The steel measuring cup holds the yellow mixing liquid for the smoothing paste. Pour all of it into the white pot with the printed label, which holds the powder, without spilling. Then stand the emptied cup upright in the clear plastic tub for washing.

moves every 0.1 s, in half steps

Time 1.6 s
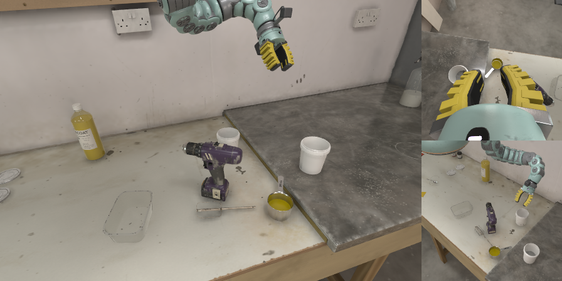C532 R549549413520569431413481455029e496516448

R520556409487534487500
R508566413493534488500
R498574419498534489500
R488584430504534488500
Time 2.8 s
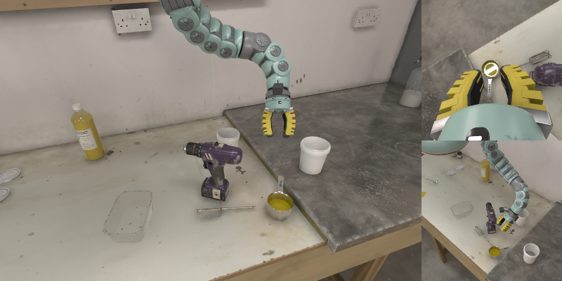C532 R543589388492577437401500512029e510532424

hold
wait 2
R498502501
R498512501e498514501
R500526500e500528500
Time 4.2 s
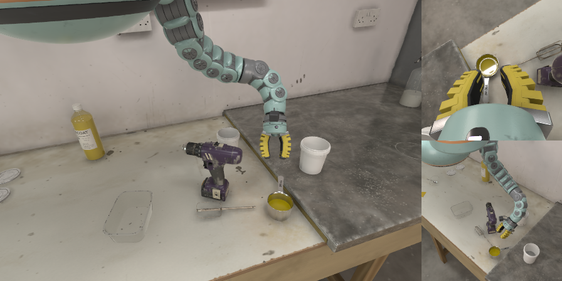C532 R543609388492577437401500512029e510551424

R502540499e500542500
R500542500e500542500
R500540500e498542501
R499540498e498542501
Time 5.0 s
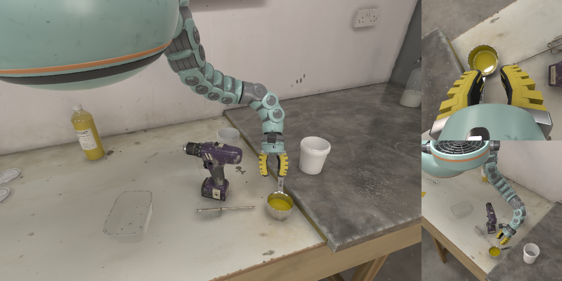C532 R543627388492577437401500512029e510569424

R500520500e498528504
hold
hold
hold
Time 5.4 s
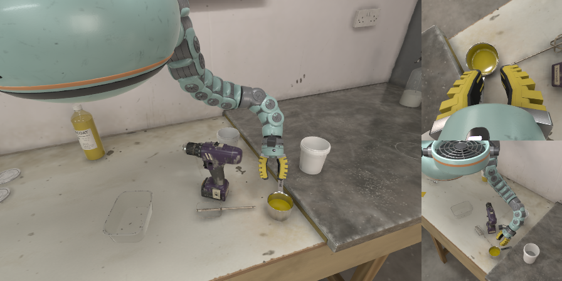C532 R543629388492577437401500512029e510572424

hold
hold
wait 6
R497508490
R490516480
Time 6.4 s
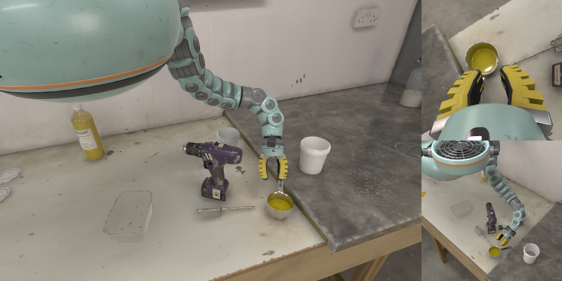C532 R543630387492578437401500512029e510573424

R486526469
R484534463
R489542462
R489542467500498500500
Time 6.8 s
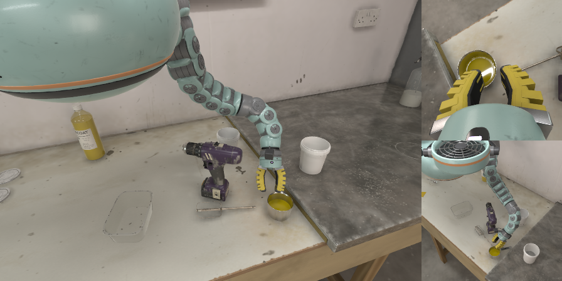C532 R540637380492577437401500512029e509576418

R492540475
R496536481
R499530487
R499524491
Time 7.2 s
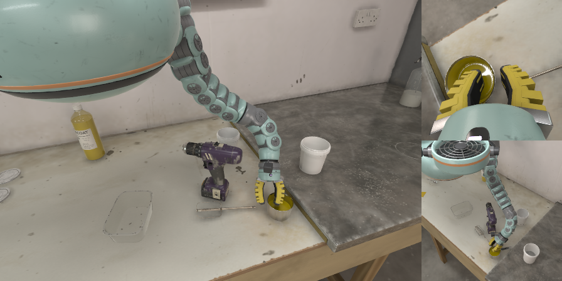C532 R539644375492577437401500512029e512578413

R498514497
R499504498
hold
R500500500500500500471
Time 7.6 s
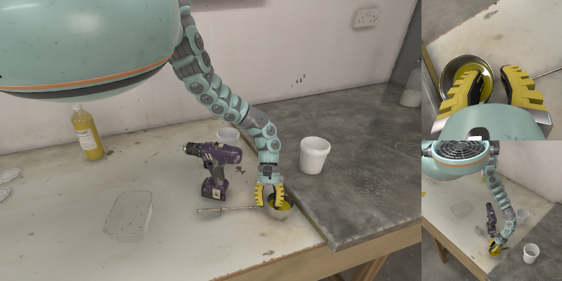C532 R539646375493577437401500512029e512578412

hold
hold
hold
hold
hold
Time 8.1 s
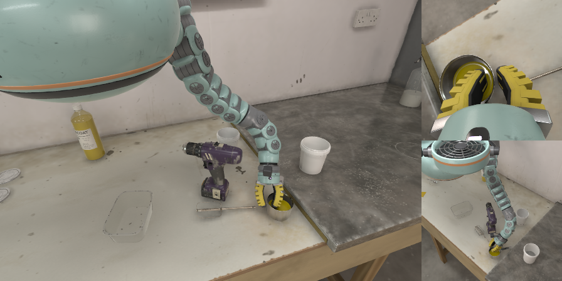C532 R539646375493577437401500512014e513578412

hold
hold
hold
hold
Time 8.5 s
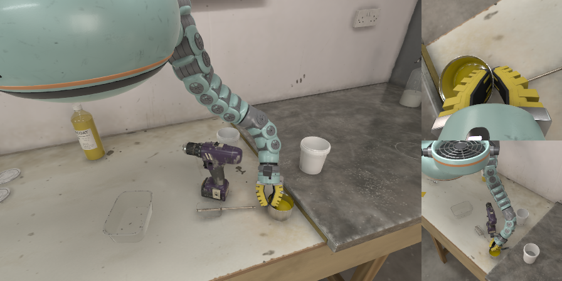C532 R539646375493577437401500512002e512578412

hold
hold
hold
R501486502500498500500
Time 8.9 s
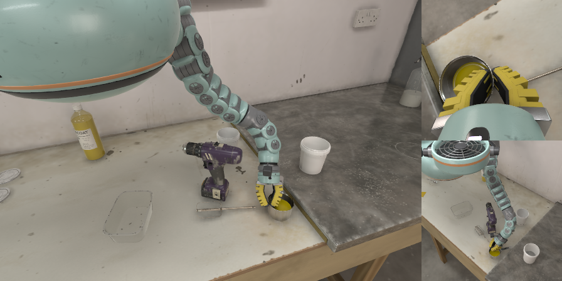C532 R539646375493577437401500512002e512578412

R504466502501496497500
R508448502499490491500
R513438502496486486500e458488542
R517426501496480486500e466476548
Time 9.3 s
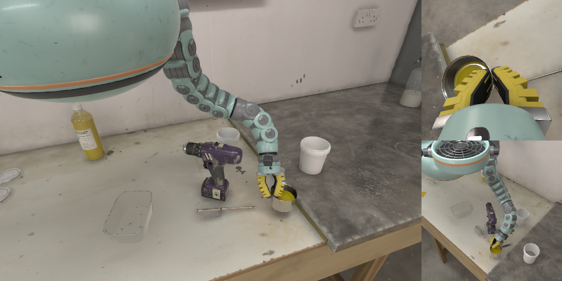C532 R541634376503577437400507504001e505577418

R526410501498476492500e478466544
R533398501498470497500
R539400502499464498500
R542410503497462499500
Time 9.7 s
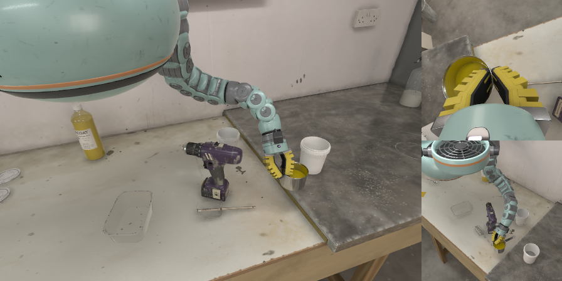C532 R547614376519578440402510481001e501569426

R541420506497460499500
R542428507497460499500
R539434507499460498500
R539440507500462500500
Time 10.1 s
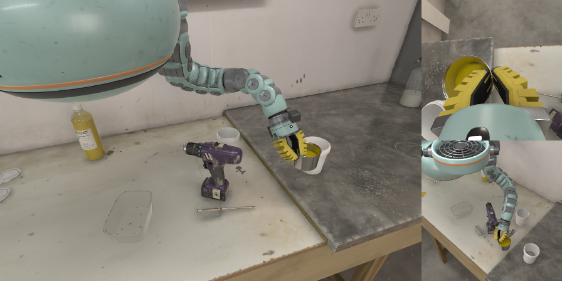C532 R555600377536577447412510454001e503562428

R538446509500462500500e514484492
R540448508499460498500
R539454511500460500500
R539458511500462500500
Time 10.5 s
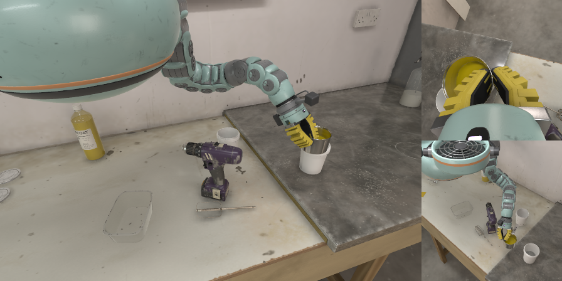C532 R564589379549577460428510431001e506558426

R538464512500462500500
R535468512500462500500
R534472510499464498500
R530480510500470500500
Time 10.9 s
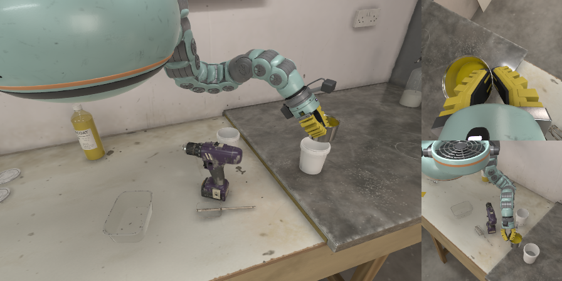C532 R571583382558577474449510415001e511556422

R521486508500478500500
R513490506500486500500
hold
hold
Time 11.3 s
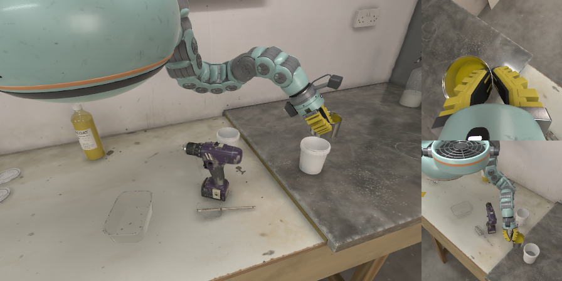C532 R573582383560577479456509411001e513555420

R500500500502500499500
hold
hold
R500502500
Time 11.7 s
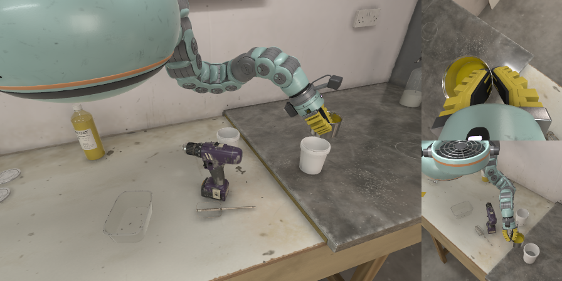C532 R573582383560577479456510411001e513555420

R500512500e500508504
R500528500e500526504
R500544500e499542503
R500552500e498548501
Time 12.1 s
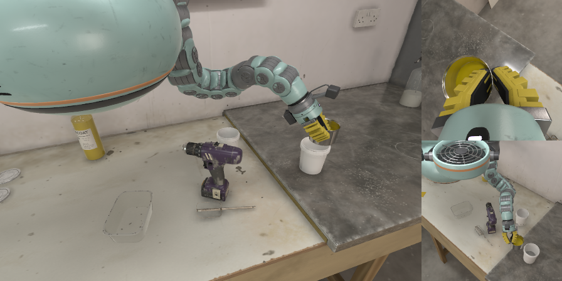C532 R573589383560577479456510411001e513560420

R500554500e497548502
R500550500e498548501
R500544500e498546501
R500538500e500544500
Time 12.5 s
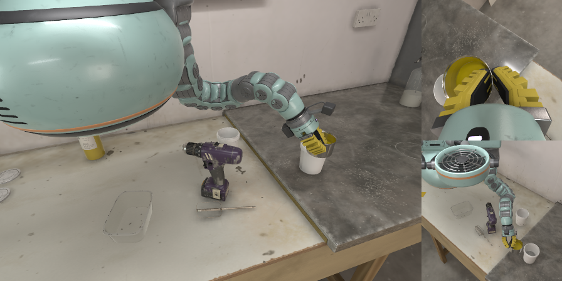C532 R573600383560577479456510411001e513571420

R501528502e503536501
hold
hold
R500498500
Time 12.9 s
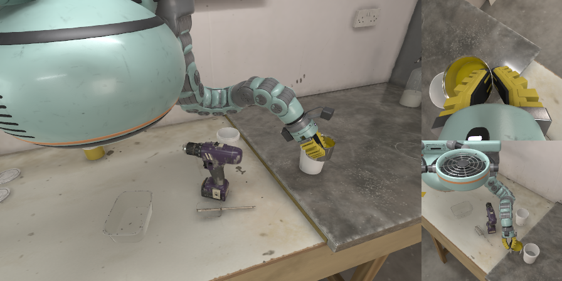C532 R573602383560577479456510411001e514575421

hold
hold
R507496503500494500500
R513492506499486498500e511490498
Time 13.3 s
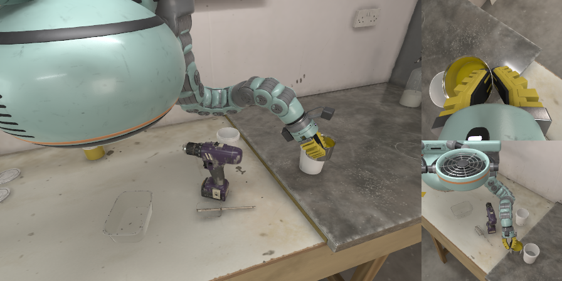C532 R574602384561577481459510409001e514575420

R522488510497478499500e518482499
R528484516496472500500e523478495
R534482521493466500500e526476493
R535482523493462500500
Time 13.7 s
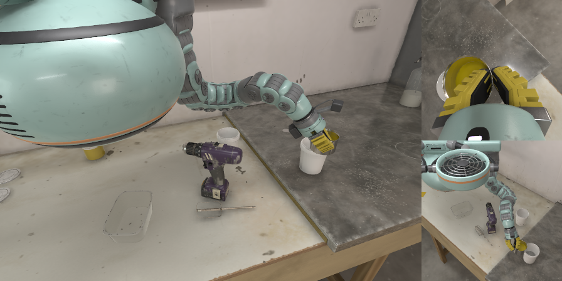C532 R580599387564576491480506402001e518571420

R535484523490462499500
R537484522488464500500e524480490
R534492526487464501500
R530498526485466502500
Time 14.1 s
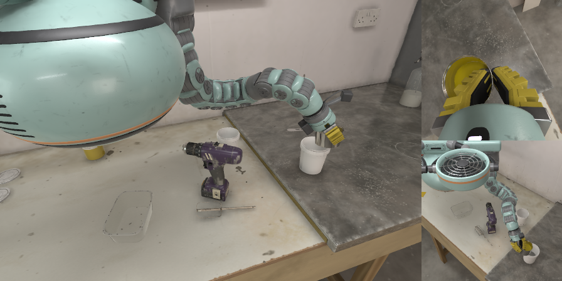C532 R588596393565576502506497400001e523567417

R521514520487474501500
R517524516489482502500
R508518509488490500500
R503504505485496498500e493500519
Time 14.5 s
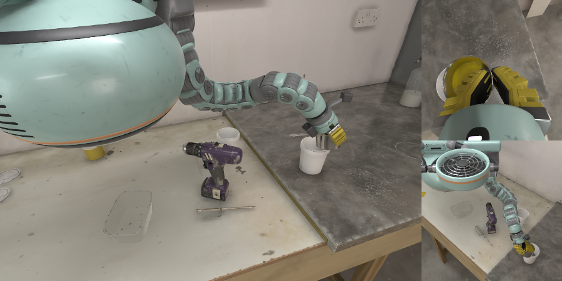C532 R591600395564577502518487402001e525569416

R500494507476500496500
R499490510469500495500
R497492511465500496500
R498492513464502494500
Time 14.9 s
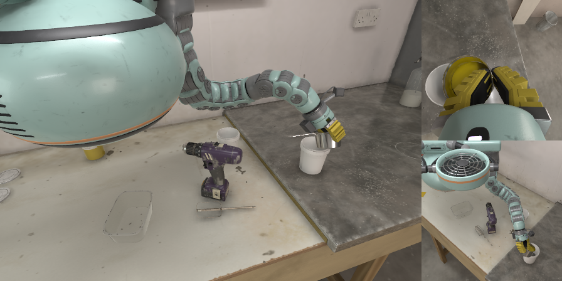C532 R590598397567573485518465408001e522570423

R498492513465502493500
R497494514468500494500
R497494511471500494500
R499496510472500496500
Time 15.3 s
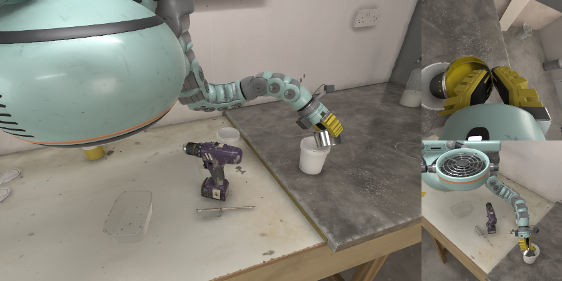C532 R590597400570564469515444419001e517574429

R501494509474500495500
R498494513475500497500
R497496514475500497500
R498498515475500497500
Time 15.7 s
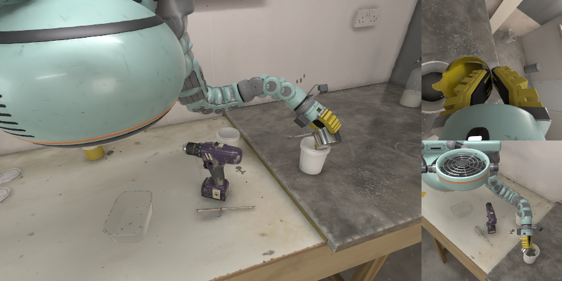C532 R590596402572555457514429431001e514577432

R499498517476500496500
R497498518475500494500
R496500521475500497500
R496502524473500498500
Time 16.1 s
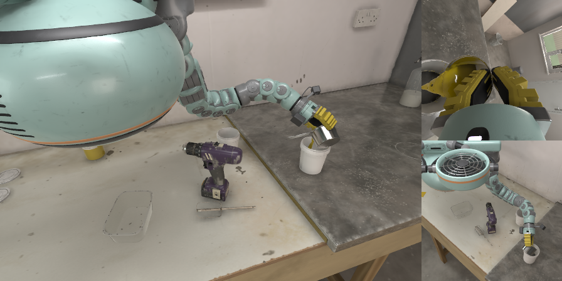C532 R589596406573544448511417446001e511582434

R498500524474500495500
R497500523474500495500
R496502524470500497500
R497500525469500495500
